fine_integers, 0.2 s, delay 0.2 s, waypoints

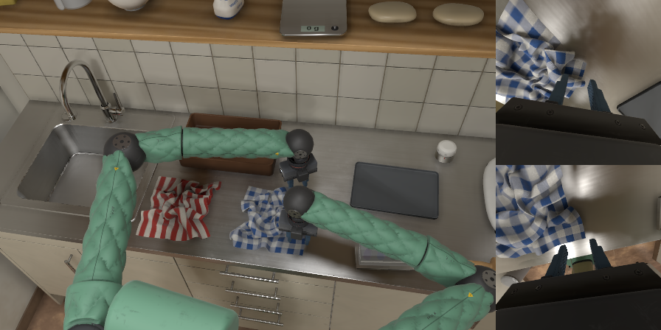R 567 -152 77, 0 2 -100, -4 -100 -2, 42. L 764 -123 79, -1 2 -100, 50 -87 -3, 38. Base. Camera -120 -258 1351, 58 20 -79, 20 -98 -10
56657,-15212,7742,-31187,682,-22,4211,76413,-12335,7885,-30106,-8064,68,3796,0,0,0

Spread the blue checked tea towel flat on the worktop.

56795,-15321,2580,-31186,682,-43,4211,76916,-13180,2599,-30137,-8005,64,3800,1,1,12
